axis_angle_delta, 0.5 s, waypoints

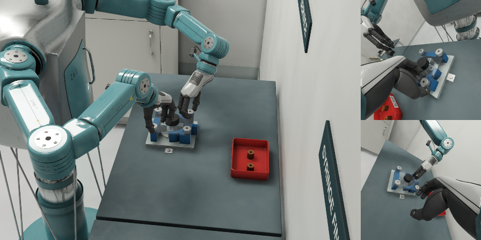R 402 -149 160, 0 -1 -100, 55 84 -1, 41, tips 15 19 124, 24 75 125, 7 75 125. L 473 45 72, 0 0 -100, 49 87 0, 27, tips 16 -26 124, 24 -69 125, 6 -68 125. Base. Camera 600 -1296 1062, -9 79 -61, 99 12 0

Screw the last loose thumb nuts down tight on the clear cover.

right position: 1.7 -4.9 -0.7; rotation: 0.03 -0.01 1.00 23.0; gripper: 4.2; thumb: -0.1 0.0 0.0; index: 0.0 0.0 0.0; middle: 0.0 0.0 0.0
left position: 0.0 0.0 0.0; gripper: 2.8; thumb: 0.0 0.0 0.0; index: 0.0 0.0 0.0; middle: 0.1 0.0 0.0
base: 0.0 0.0 0.0
